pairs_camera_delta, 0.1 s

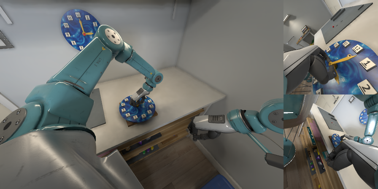R 210 164 363, 0 76 65, -85 -34 40, 0, tips 11 42 121, 22 48 125, 3 51 126. L -28 72 618, -2 75 66, 87 -31 39, 2, tips 17 -35 104, 19 -58 106, 6 -45 63. Base. Head 47 41. Camera 504, 0 -76 -65

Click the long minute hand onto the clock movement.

R: position x=+0 y=-1 z=+1 rotation rx=-0.1 ry=+0.0 rz=+0.0 thumb thumb_x=-1 thumb_y=+0 thumb_z=+0 index index_x=+0 index_y=-1 index_z=+0 middle middle_x=+0 middle_y=-1 middle_z=+0 | L: position x=-1 y=-3 z=-1 rotation rx=-0.3 ry=+0.0 rz=+0.1 grip=-2 thumb thumb_x=+0 thumb_y=-3 thumb_z=+0 index index_x=+1 index_y=+6 index_z=-1 middle middle_x=+0 middle_y=+0 middle_z=+0 | base forward=+0 left=+0 turn_left=+0.0
